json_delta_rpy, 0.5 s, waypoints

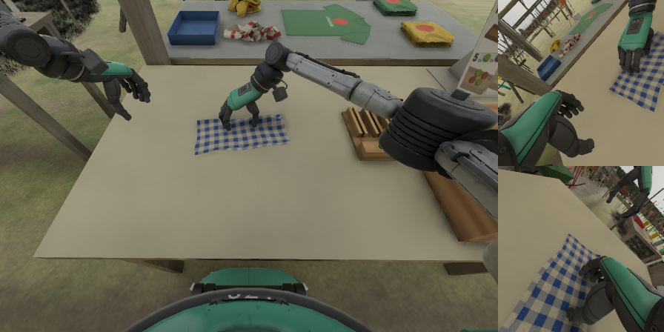R 578 24 17, 1 0 -100, -10 99 0, 66, tips 15 6 124, 21 87 125, 4 87 125, -13 88 121, -27 89 109. L 532 288 129, 0 0 -100, -95 31 0, 56, tips 15 -11 124, 21 -82 125, 4 -82 125, -13 -83 122, -28 -85 109. Base. Head 0 49. Camera 135 0 451, 55 0 -83, 0 -100 0

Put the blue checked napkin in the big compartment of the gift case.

{"right": {"position": {"x": -0.7, "y": 0.2, "z": -4.6}, "thumb": {"thumb_x": 0.0, "thumb_y": -0.3, "thumb_z": 0.0}, "index": {"index_x": 0.0, "index_y": 0.2, "index_z": 0.0}, "middle": {"middle_x": 0.0, "middle_y": 0.7, "middle_z": 0.0}, "ring": {"ring_x": 0.1, "ring_y": -0.5, "ring_z": 0.0}, "little": {"little_x": -0.2, "little_y": 1.0, "little_z": 0.0}}, "left": {"grip": 0.59, "thumb": {"thumb_x": 0.1, "thumb_y": 0.3, "thumb_z": 0.0}, "index": {"index_x": -0.1, "index_y": 0.6, "index_z": 0.0}, "middle": {"middle_x": 0.0, "middle_y": -0.2, "middle_z": 0.0}, "ring": {"ring_x": 0.1, "ring_y": 0.6, "ring_z": 0.0}, "little": {"little_x": 0.1, "little_y": 0.0, "little_z": 0.0}}}
